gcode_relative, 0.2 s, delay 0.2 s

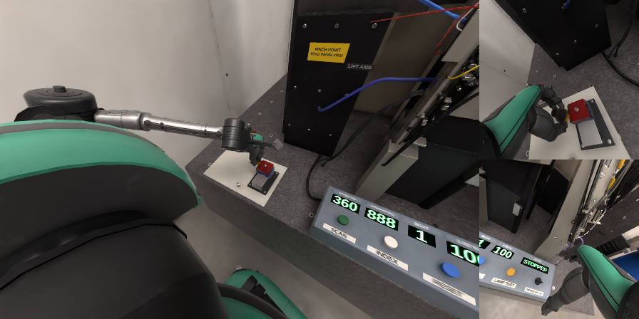R 455 -360 991, 0 0 -100, 100 0 0, 96, tips 15 -12 123, 21 106 124, 4 106 125, -13 107 122, -28 104 102. L 418 330 824, 1 1 -100, -92 -38 -1, 23, tips 14 -29 124, 24 -68 125, 6 -67 125, -10 -42 56, -22 -42 51. Base. Head 45 41. Camera 131 60 1258, 42 54 -73, 70 -71 -12

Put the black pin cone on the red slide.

T2 G91 G1 X3.6 Y-5.6 Z-1.6 A0.2 B0.2 C3.8 S8.5
